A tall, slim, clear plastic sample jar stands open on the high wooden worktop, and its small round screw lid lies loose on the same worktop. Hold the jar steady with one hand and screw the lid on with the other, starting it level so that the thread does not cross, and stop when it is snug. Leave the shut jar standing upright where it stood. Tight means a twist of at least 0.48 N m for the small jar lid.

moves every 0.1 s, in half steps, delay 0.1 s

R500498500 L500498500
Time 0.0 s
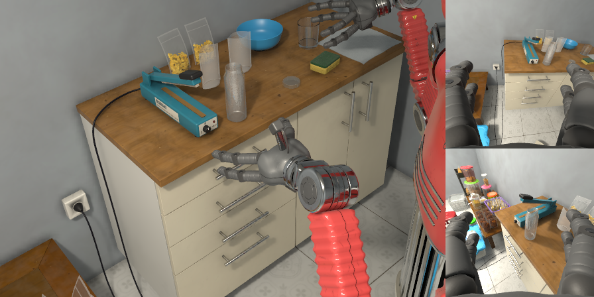C539 R554674589404525490489498599126t518426647i518574647m482574647r482426647e628727553 L505669455452528583585491551126t518574647i518426647m482426647r482574647e549706347

R500502500e510502500 L500502500
R500516500e528510502 L500516500e498510491
R502532500e538524502 L502534500e494524489
R500546500e535536498 L502546500e496538489
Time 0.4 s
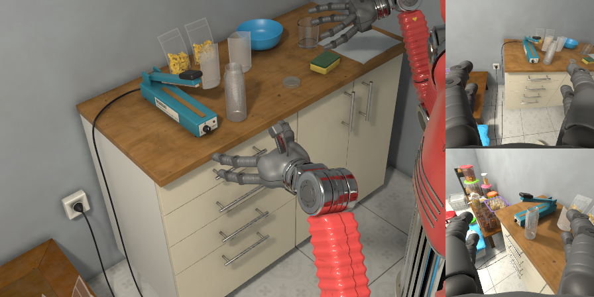C539 R554678589404525490489498599126t518426647i518574647m482574647r482426647e633730553 L505673455452528583585492552126t518574647i518426647m482426647r482574647e549709346

R500556500500500500500e531542490 L500556500e502546490
R500552500e524540493 L498552500e500544490
R502544498e519538498 L500544498e495542495
R502542498e516538502 L502542500e493544496
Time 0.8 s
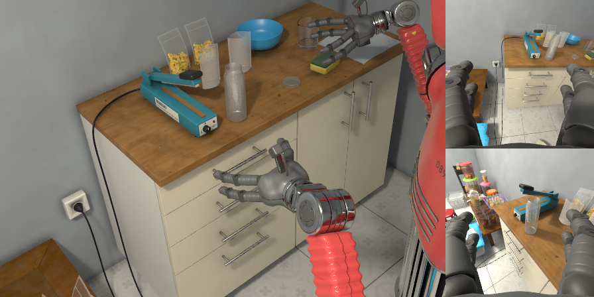C539 R553689589404525490489498599126t518426647i518574647m482574647r482426647e638738552 L505684455452528583585491551126t518574647i518426647m482426647r482574647e549718344

R500540500e514538501 L502540500e492542498
R502534500e514534503 L502534500e488538499
R502522500e512526509 L502520498e482530500
R502506500e508512508 Le487514501
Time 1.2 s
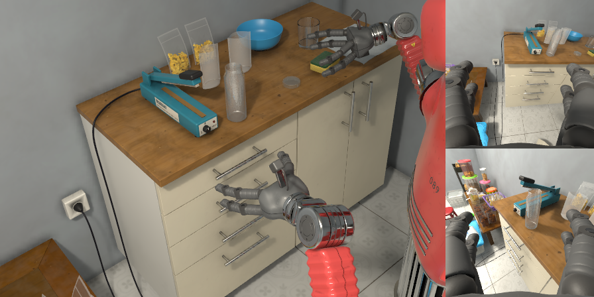C539 R554696589404525490489498599126t518426647i518574647m482574647r482426647e641744552 L505691456452528583585491551126t518574647i518426647m482426647r482574647e547725344

Re503502503 L500496500
hold
hold
hold
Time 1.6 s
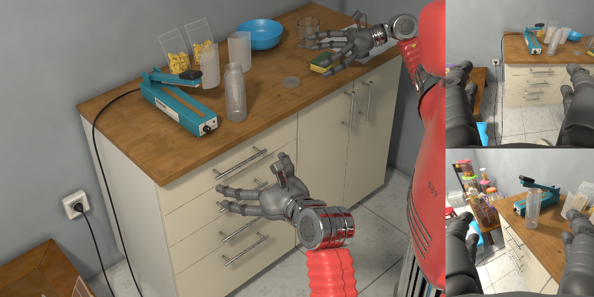C539 R554696589404525490489498599126t518426647i518574647m482574647r482426647e642745554 L505691456452528583585491551126t518574647i518426647m482426647r482574647e545726344

R482498500494502507500t500503500i500498500m500498500r500502500 L499506512502504500500t500497500i500503500m500503500r500497500
R461494502489504514500t500506500i500494500m500494500r500506500 L500512529505508503500t500494500i500506500m500506500r500494500
R438488505486506515500t500509500i500491500m500491500r500509500 L496518546507510504500t500491500i500509500m500509500r500491500
R421480505482506515500t500510500i500490500m500490500r500510500 L496522556509512504500t500490500i500510500m500510500r500490500
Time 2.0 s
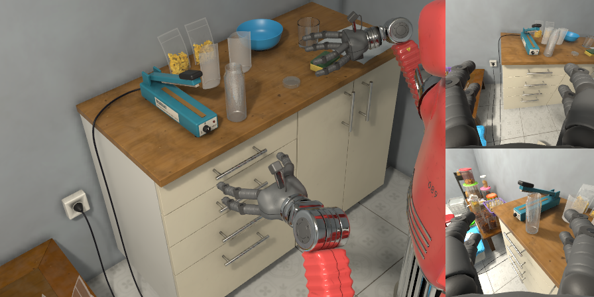C539 R548696589402519491491502600123t518431647i518569647m482569647r482431647e639747553 L505693459455525586587491548122t518569647i518431647m482431647r482569647e546728346

R407472506481506512500t500509500i500490500m500490500r500510500 L495528569509516504500t500491500i500510500m500510500r500490500
R400468507480508506500t500507500i500490500m500490500r500510500 L494534574511516505500t500493500i500511500m500511500r500489500
R394464505483510494500t500505500i500496500m500496500r500504500 L494538581511516505500t500495500i500510500m500510500r500490500
R398466506485512484500t500505500i500496500m500496500r500504500 L496538581511514507500t500495500i500504500m500504500r500496500
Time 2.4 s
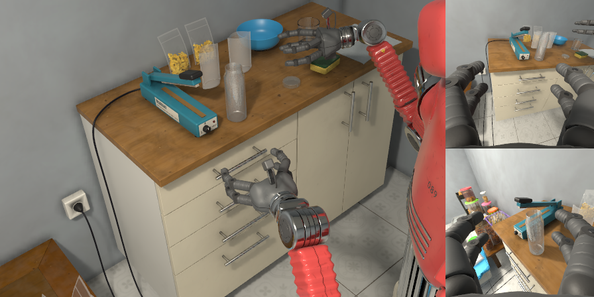C539 R528690590401512493495515599099t518442647i518557647m482557647r482443647e628746558 L503699474464518592592491538098t518558647i518444647m482444647r482556647e545734355

R409472504489514475500t500502500i500500499m500500499r500500499e448436587 L496538583509514506500t500494500i500503500m500503500r500497500
R423480503493514468500t500503500i500487500m500487500r500513500 L496540583509512504500t500497501i500511500m500511500r500489500
R440486503496516464500t500497500i500500499m500500499r500500499 L496538583509510504500t500503500i500501500m500501500r500499500
R456490505496516464500t500501500i500499500m500499500r500501500 L496536583507510504500t500501500i500499500m500499500r500501500
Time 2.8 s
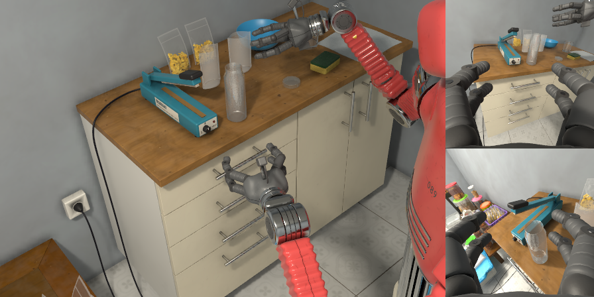C539 R509686592406534502510522597088t518446647i518549647m482549647r482451647e616729580 L502709494473509596596492528085t518554647i518453647m482453647r482547647e544740369

R466496505496516464500t500502500i500503500m500503500r500497500 L496536583505510505500t500499499i500499500m500499500r500501500
R469498503496516464500 L494536585505510505500t500496500i500499500m500499500r500501500
R473502502495516466500 L494534583505508505500t500497500
R477502501497514467500 L494532583505506503500
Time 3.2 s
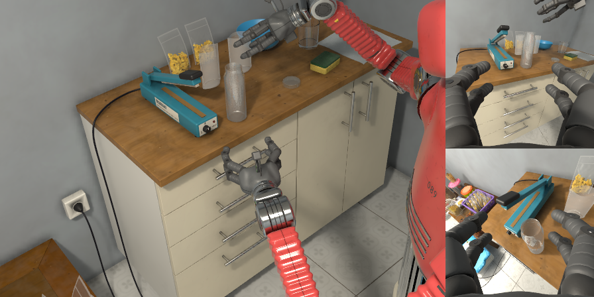C539 R503687593416554510525521595090t518447647i518553647m482553647r482447647e612714590 L501715509479505598598494521086t518552647i518450647m482450647r482550647e541739378

R482504500497514469500 L494528581505506503500
R484504500496514470500 L494522574503504505500
R492506508497514475500e484416517 L495518560501502504500
R500506510498510481500e459494499 L499510543
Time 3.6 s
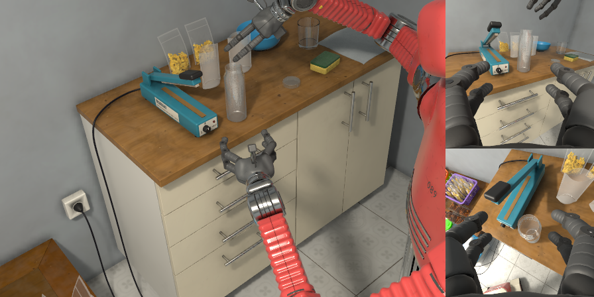C539 R499689594434573518541515590089t518447647i518553647m482553647r482447647e608685599 L500721527483501598598497517085t518551647i518450647m482450647r482550647e535735392

R494506499497506485500e435542488 L497506532500502502500
R489504495499506485500 L498504528
R491500496499506485500e449510491 L496504526
R494506501500510480500e438510486 L500506535502500502500
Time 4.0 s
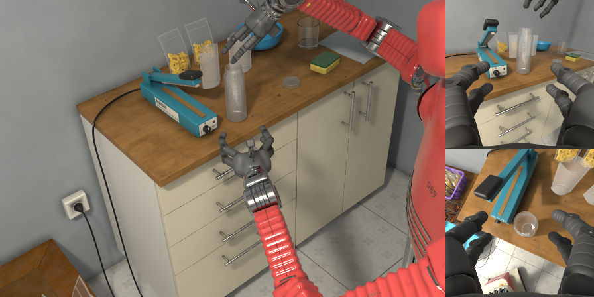C539 R498690594442579520546512588089t518448647i518553647m482553647r482447647e599690598 L499723533484501599599498516085t518551647i518450647m482450647r482550647e533732396

R489512502500514473500e430500484 L495502542501500504500
R485516501499516469500e432488485 L493502539
R491514502498516473500e447480488 L495500530500500502500
R498508502500510484500e467490491 L502498517
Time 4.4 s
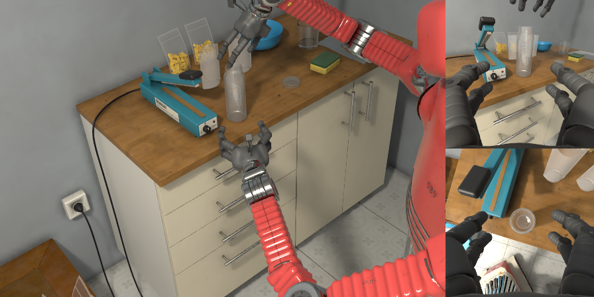C539 R496694594460589523555503583089t518448647i518553647m482553647r482447647e586690595 L498724541484500599599499516085t518551647i518450647m482450647r482550647e530728403

Re488492497 L501496506
R502498500500502498500
hold
hold
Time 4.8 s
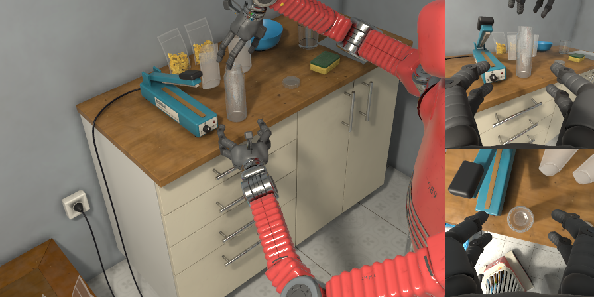C539 R496695595466591525559500581089t518448647i518553647m482553647r482447647e582688594 L498724542484500599599500516085t518551647i518450647m482450647r482550647e529727405

hold
hold
R502496498 L504496501
R502494498 L506494501
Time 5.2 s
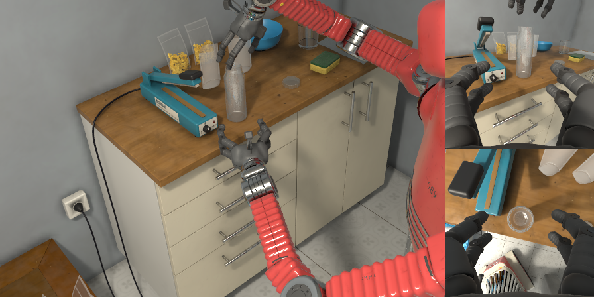C539 R496695595466591525559500581089t518448647i518553647m482553647r482447647e582688594 L498724542484500599599500516085t518551647i518450647m482450647r482550647e530727405

hold
hold
hold
R498514502t500504500i500497500m500497500r500503500e511498505
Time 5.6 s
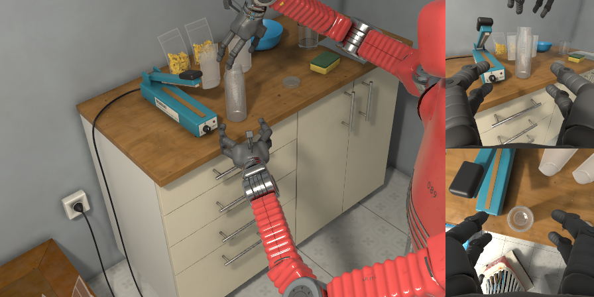C539 R496694595466591525559500581089t518448647i518553647m482553647r482447647e582688594 L498724542484500599599500516085t518551647i518450647m482450647r482550647e530728405

R493532505t500506500i500495500m500495500r500505500e521498507
R490550506e525502508
R490558506500498502500i500495500m500495500r500505500e523510505
R493562505i500495500m500495500r500505500
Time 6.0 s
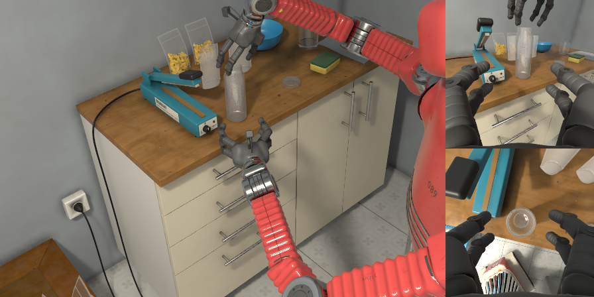C539 R494702595466591525559500581080t518453647i518548647m482548647r482452647e584687595 L498724542484500599599500516085t518551647i518450647m482450647r482550647e530727405

R497550503i500495500m500495500r500505500
R498540502t500502500i500495500m500495500r500505500
R500524502t500503500i500495500m500495500r500505500
R502512500i500495500m500495500r500505500
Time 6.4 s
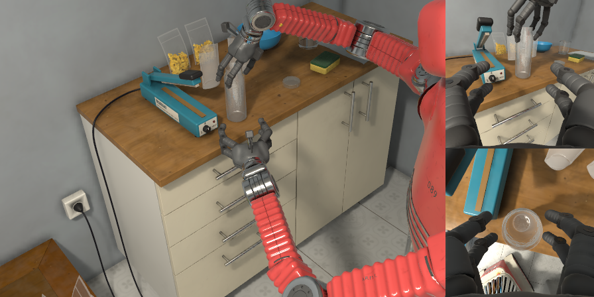C539 R493713596465591524558500581071t518455647i518542647m482542647r482458647e588690595 L498724542484500599599500516085t518551647i518450647m482450647r482550647e530727405

R502502500t500504500i500495500m500495500r500505500
Rt500504500i500495500m500495500r500505500
Rt500505500i500495500m500495500r500505500
Rt500505500i500495500m500495500r500505500
